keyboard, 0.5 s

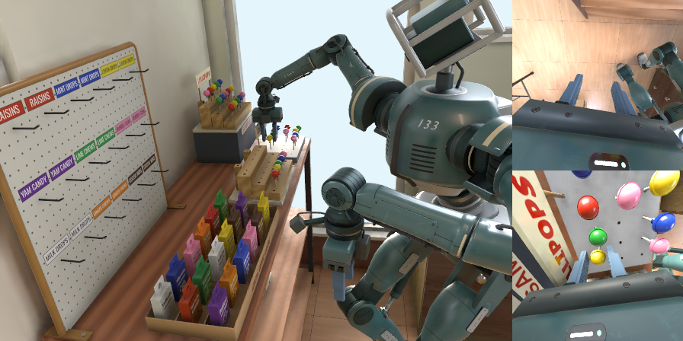R 0 613 1538, 1 100 0, 97 -1 -23, 33. L 121 562 625, 0 100 0, 42 0 91, 53. Base. Camera 686, -4 44 90, 100 9 0

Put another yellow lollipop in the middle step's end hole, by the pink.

R> x12
